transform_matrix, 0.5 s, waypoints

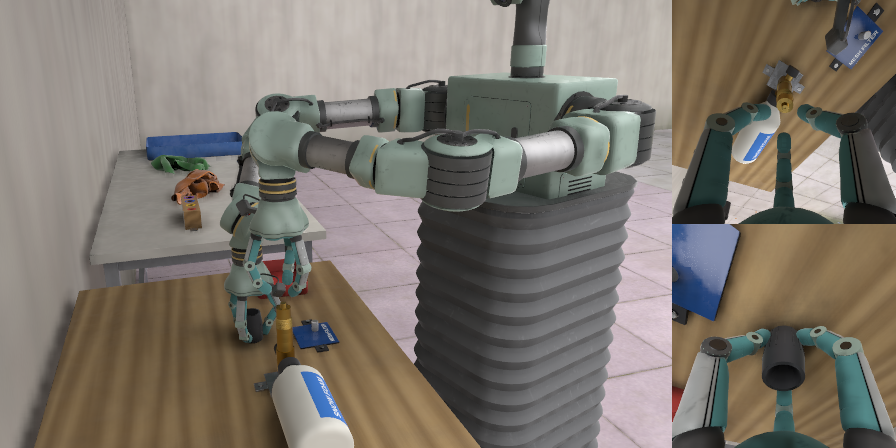R 542 -209 870, 0 0 -100, 96 -27 0, 33, tips 0 -25 146, 21 12 146, -21 13 146. L 561 -27 1043, 0 0 -100, -72 -70 0, 36, tips 0 26 147, 22 -13 147, -22 -13 147. Base. Camera 968 776 1433, -51 -80 -31, -84 54 -1
right matrix: 0.270 0.963 0.001 0.542 0.963 -0.270 0.002 -0.209 0.002 0.001 -1.000 0.870; gripper: 0.033; thumb: 0.000 -0.025 0.146; index: 0.021 0.012 0.146; middle: -0.021 0.013 0.146
left matrix: 0.695 -0.719 -0.003 0.561 -0.719 -0.695 0.001 -0.027 -0.003 0.002 -1.000 1.043; gripper: 0.036; thumb: 0.000 0.026 0.147; index: 0.022 -0.013 0.147; middle: -0.022 -0.013 0.147
base: 0.000 0.000 0.000

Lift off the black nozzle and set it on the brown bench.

right matrix: 0.278 0.960 0.000 0.542 0.960 -0.278 0.002 -0.209 0.002 0.000 -1.000 0.869; gripper: 0.019; thumb: 0.000 -0.011 0.141; index: 0.004 0.001 0.138; middle: -0.004 0.001 0.138
left matrix: 0.695 -0.719 -0.003 0.561 -0.719 -0.695 0.001 -0.027 -0.003 0.002 -1.000 1.024; index: 0.023 -0.013 0.147; middle: -0.023 -0.013 0.147
